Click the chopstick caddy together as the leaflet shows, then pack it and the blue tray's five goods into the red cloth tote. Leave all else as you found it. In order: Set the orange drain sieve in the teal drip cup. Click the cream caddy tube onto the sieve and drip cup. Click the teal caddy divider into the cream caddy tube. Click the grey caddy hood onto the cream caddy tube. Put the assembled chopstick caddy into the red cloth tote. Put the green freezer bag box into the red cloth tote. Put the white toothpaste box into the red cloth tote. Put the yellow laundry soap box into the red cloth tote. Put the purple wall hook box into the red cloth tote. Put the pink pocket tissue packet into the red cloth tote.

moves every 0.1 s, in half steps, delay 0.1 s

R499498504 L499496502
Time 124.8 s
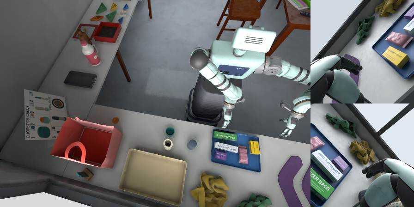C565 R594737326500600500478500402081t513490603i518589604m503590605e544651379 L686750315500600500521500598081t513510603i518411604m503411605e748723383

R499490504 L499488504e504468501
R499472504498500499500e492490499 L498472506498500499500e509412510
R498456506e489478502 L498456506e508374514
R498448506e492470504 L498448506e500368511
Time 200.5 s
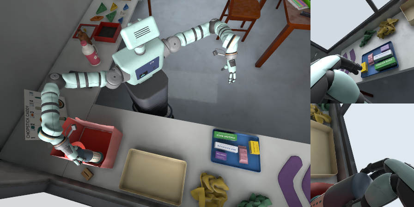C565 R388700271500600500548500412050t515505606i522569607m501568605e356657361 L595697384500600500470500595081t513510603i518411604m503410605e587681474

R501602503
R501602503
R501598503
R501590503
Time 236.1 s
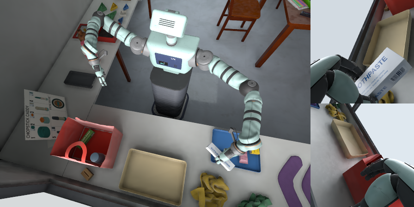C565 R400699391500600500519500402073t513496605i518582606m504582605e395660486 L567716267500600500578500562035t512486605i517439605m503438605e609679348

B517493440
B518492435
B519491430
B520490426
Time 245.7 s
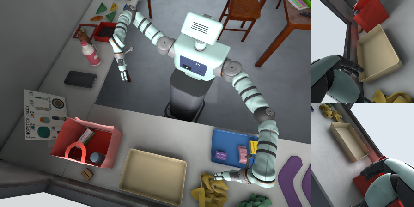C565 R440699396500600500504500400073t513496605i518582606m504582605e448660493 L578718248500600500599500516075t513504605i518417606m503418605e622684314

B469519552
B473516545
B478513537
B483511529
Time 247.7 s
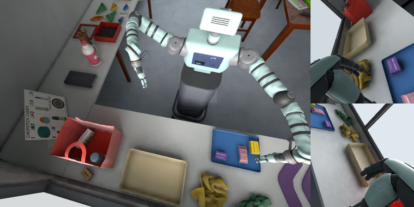C565 R467700382500600500525500403073t513496605i518582606m504582605e457660477 L636735267499600500599501515075t513504605i518417606m503418605e661693340

L529590532501524498500
L532586540499522497500
L537582545498520499500
L543576552500518500500
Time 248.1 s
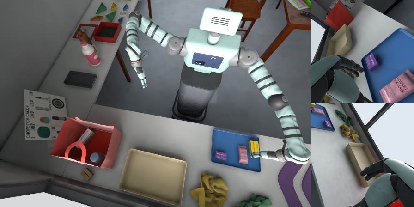C565 R467700382500600500525500403073t513496605i518582606m504582605e457660477 L643756274500600500600500496075t513504605i518417606m503418605e661704342

L550570557500514500500
L551560559500510500500
L543544552500508500500
L532528540
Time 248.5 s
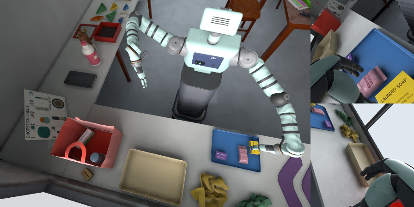C565 R467699382500600500525500403073t513496605i518582606m504582605e457660477 L653772286500600499599500486075t513504605i518417606m503418605e672713350

L516512521502502501500
L504500508
hold
L499496502
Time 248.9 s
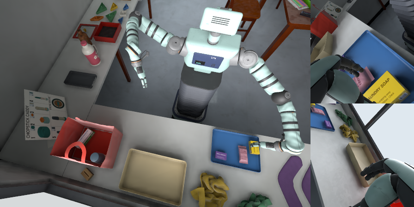C565 R467700382500600500525500403073t513496605i518582606m504582605e457660477 L656775290500600500599500484075t513504605i518417606m503418605e675715353

L501498503t500499500i500502500m500503500
L501512503t500497500i500504500m500505500
L501528503499500497500
L500536500t500497499i500504499m500505500
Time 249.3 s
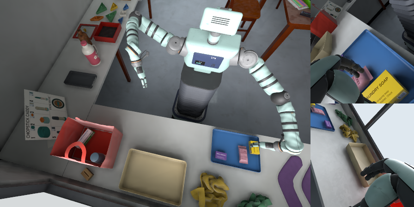C565 R467699382500600500525500403073t513496605i518582606m504582605e457660477 L657777290500600500599500484070t513503605i518420606m503421605e675715353

L500538500t500497499i500504499m500505500
L499536502t500497500i500504500m500505500
L501528504t500495500i500506500m500505500
L501512503t500494500i500507500m500505500
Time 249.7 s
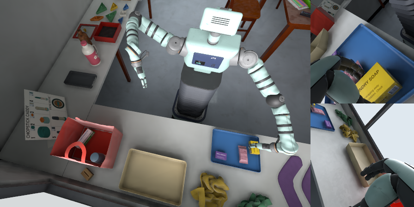C565 R467700382500600500525500403073t513496605i518582606m504582605e457660477 L657786289500600500599499484061t513499604i517425605m503426605e669720351

L501500503500498500500m500505500
Lt500495500i500505500m500505500
Lt500495500i500506500m500505500
L499496502t499500500m501500500
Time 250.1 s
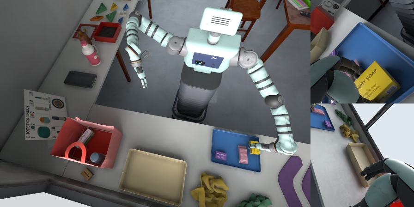C565 R467700382500600500525500403073t513496605i518582606m504582605e457660477 L657787290500600500599500485050t513494604i517432605m503432605e668720351

Lt500496500i500501500m500501500
Lt500491500i500503500m500502500
Lt501486499i500505499m500504499
hold
Li500508499m500505499
hold
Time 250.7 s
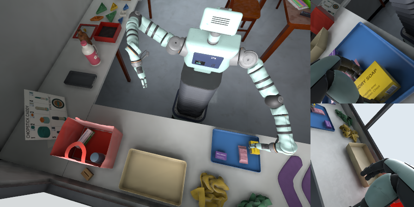C565 R467700382500600500525500403073t513496605i518582606m504582605e457660477 L657787289500600500599500485048t513492604i518432605m503432605e668720350

Lt500489499
L499492502
L501472503
L499450502
L497436503
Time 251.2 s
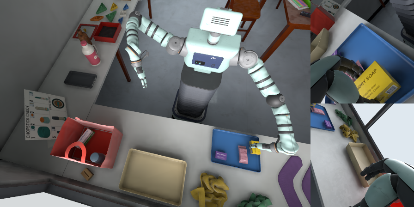C565 R467700382500600500525500403073t513496605i518582606m504582605e457660477 L657784289501600500599499485048t513493604i518433605m503432605e670720351

L492428499
L478420490500494500500
L465414481499490502500
L460412477499488502500
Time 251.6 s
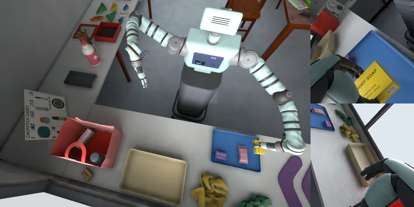C565 R467699382500600500525500403073t513496605i518582606m504582605e457660477 L653768287501600500599499488048t513493604i518433605m503432605e676713353

L458408476500486500500
L455408477500484500500
L457410478499482502500
L457410478499482502500
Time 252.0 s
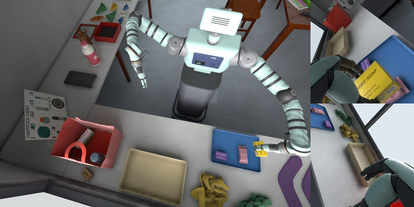C565 R467700382500600500525500403073t513496605i518582606m504582605e457660477 L644748282501600500600499500048t513493604i518433605m503432605e676705351

L456410475499480502500
L452412474499478502500
L450416473500478500500
L446420472500476500500
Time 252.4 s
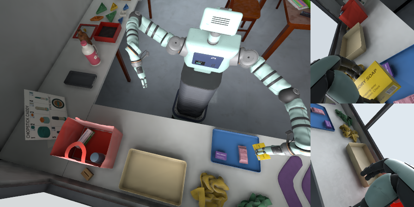C565 R467700382500600500525500403073t513496605i518582606m504582605e457660477 L633729275500600500599500516048t513493604i518433605m503432605e673697347

L443428470499474502500
L452448474499476502500
L462468482497482501500
L482484491498490499500
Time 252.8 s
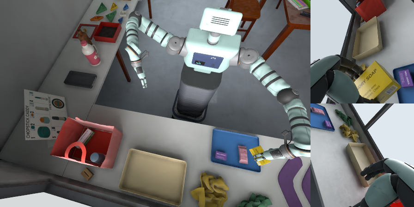C565 R467700382500600500525500403073t513496605i518582606m504582605e457660477 L622716269500600500594500533048t513493604i518433605m503432605e665690342

L496494499
hold
hold
hold
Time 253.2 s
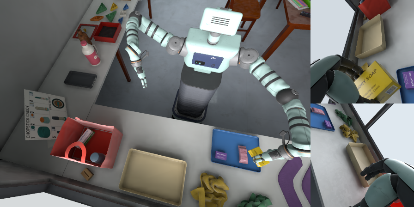C565 R467700382500600500525500403073t513496605i518582606m504582605e457660477 L620715268500600500593500536048t513493604i518433605m503432605e663689341

hold
L501496504
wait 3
B503498495
B508495487
L497498501 B513492478
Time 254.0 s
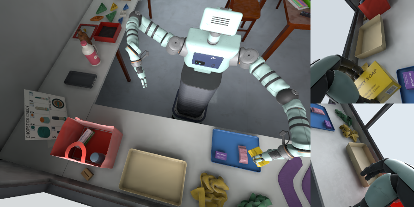C565 R467699383500600500524500403073t513496605i518582606m504582605e457660478 L619715268500600500594500535048t513493604i518433605m503432605e662689341

B518489469
B523485460
B528481453
B532479446
